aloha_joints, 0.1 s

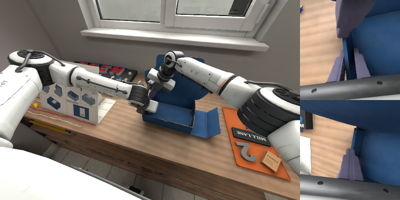R joints 85 -10 -87 44 -82 71 -128, 545 160 866, 1 39 -92, -1 -92 -39, 0. L joints 91 39 -110 116 52 -72 85, 503 161 808, 48 6 -88, -2 -100 -8, 21. Torso joints 306. Base. Camera 143 24 1277, 67 22 -71, 32 -95 0
[1.585, 0.677, -1.919, 2.017, 0.903, -1.260, 1.488, 0.16, 1.488, -0.171, -1.510, 0.764, -1.439, 1.240, -2.237, 0.00, 0.306, 0.000, 0.000, 0.000]

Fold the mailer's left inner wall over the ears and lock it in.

[1.586, 0.679, -1.920, 2.007, 0.913, -1.260, 1.476, 0.16, 1.458, -0.199, -1.535, 0.712, -1.454, 1.237, -2.259, 0.00, 0.304, 0.000, 0.000, 0.000]
